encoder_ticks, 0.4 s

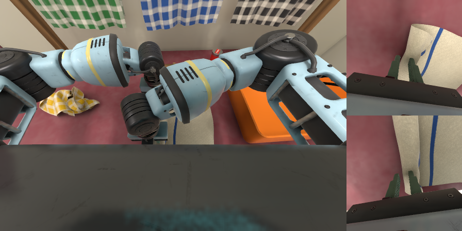R joints 115 -1 -101 113 84 -81 114, 296 73 846, 0 1 -100, 2 -100 -1, 22. L joints 110 23 -92 101 -98 86 -102, 474 62 845, 0 -1 -100, 0 -100 1, 22. Torso joints 393. Base. Head 0 63. Camera 181 0 1276, 45 0 -89, 0 -100 0
3361,2034,902,3332,2999,1128,3344,22,3295,2315,1002,3194,931,3024,883,22,393,0,0,2048,2049,2766

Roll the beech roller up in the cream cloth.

3367,2072,887,3371,2991,1142,3346,22,3292,2274,1001,3163,928,3026,893,22,393,0,0,2048,2049,2765
